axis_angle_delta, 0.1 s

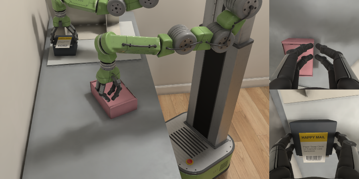R 541 -579 86, 0 0 -100, -84 55 0, 118, tips 18 -69 148, 18 66 149, -18 65 148, -18 -68 148. L 623 33 135, 3 -1 -100, 100 -9 3, 5, tips 18 11 146, 18 -10 147, -18 -10 146, -18 10 146. Base. Camera 1112 910 987, -45 -63 -63, -82 58 0

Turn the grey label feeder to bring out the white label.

right position: -0.2 0.1 0.0; rotation: -0.34 -0.74 -0.57 0.1; gripper: 11.9; thumb: 0.0 0.0 0.1; index: 0.0 0.1 0.1; middle: 0.0 0.1 0.1; ring: 0.0 0.0 0.1
left position: 0.0 0.0 0.0; thumb: 0.0 0.0 0.0; index: 0.0 0.0 0.0; middle: 0.0 0.0 0.0; ring: 0.0 0.0 0.0
base: 0.0 0.0 0.0
